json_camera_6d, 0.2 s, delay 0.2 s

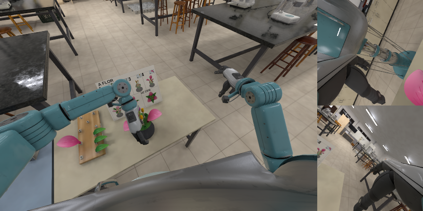R 295 -108 568, -2 14 99, -5 -99 14, 96, tips 15 -12 123, 21 106 124, 4 106 125. L -74 122 543, 32 53 79, -24 -76 60, 90, tips 15 6 124, 21 -100 125, 4 -99 125. Base. Head -13 53. Camera 1537, 0 -60 -80
{"right": {"position": [0.295, -0.108, 0.568], "rotation": [-0.999, 0.046, -0.025, -0.050, -0.989, 0.143], "gripper": 0.096, "thumb": [0.015, -0.012, 0.123], "index": [0.021, 0.106, 0.124], "middle": [0.004, 0.106, 0.125]}, "left": {"position": [-0.074, 0.122, 0.543], "rotation": [-0.917, 0.381, 0.120, -0.237, -0.761, 0.604], "gripper": 0.090, "thumb": [0.015, 0.006, 0.124], "index": [0.021, -0.100, 0.125], "middle": [0.004, -0.099, 0.125]}, "base": [0.000, 0.000, 0.000], "head": [-0.228, 0.932]}

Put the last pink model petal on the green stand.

{"right": {"position": [0.294, -0.108, 0.568], "rotation": [-0.999, 0.047, -0.025, -0.050, -0.988, 0.143], "gripper": 0.096, "thumb": [0.015, -0.012, 0.123], "index": [0.021, 0.106, 0.124], "middle": [0.004, 0.106, 0.125]}, "left": {"position": [-0.095, 0.122, 0.542], "rotation": [-0.871, 0.491, 0.033, -0.385, -0.722, 0.574], "gripper": 0.079, "thumb": [0.015, 0.001, 0.124], "index": [0.021, -0.093, 0.125], "middle": [0.004, -0.094, 0.125]}, "base": [0.000, 0.000, 0.000], "head": [-0.228, 0.932]}
